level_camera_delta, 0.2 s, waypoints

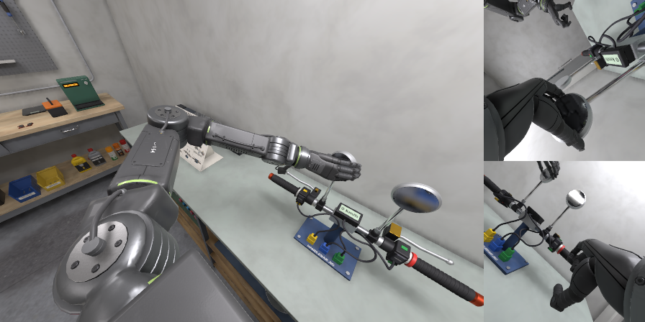R 386 530 14, 31 77 56, 37 -64 67, 31, tips 12 9 91, 13 69 91, 5 36 62, -8 34 55, -18 32 50. L 291 314 351, 90 16 41, -41 -2 91, 78, tips 11 10 103, 16 -80 106, 2 -80 106, -10 -77 102, -24 -78 90. Base. Head 43 40. Camera 689, 0 64 77, 100 0 0

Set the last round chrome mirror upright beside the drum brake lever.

R501500498500500500499t500500500i500500500m500500500l500500500 L499499503501515501485t502464503i501514501m502510500r501501500 B500500500
